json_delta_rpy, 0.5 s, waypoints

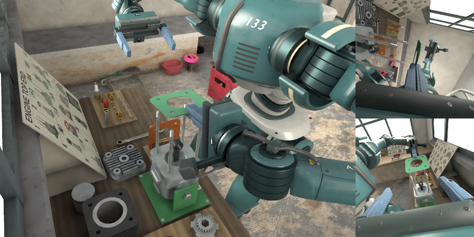R 315 -87 1069, 1 97 -26, 100 -1 -1, 110. L 327 159 1043, 0 -98 -21, -1 -21 98, 1. Base. Camera 563 511 1366, -39 -67 -63, -89 45 6

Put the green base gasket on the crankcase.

{"right": {"position": {"x": 0.0, "y": 0.1, "z": 0.0}}, "left": {"position": {"x": -2.1, "y": -2.0, "z": -111.0}, "rotation": {"roll": -12.3, "pitch": -0.2, "yaw": 0.1}}}
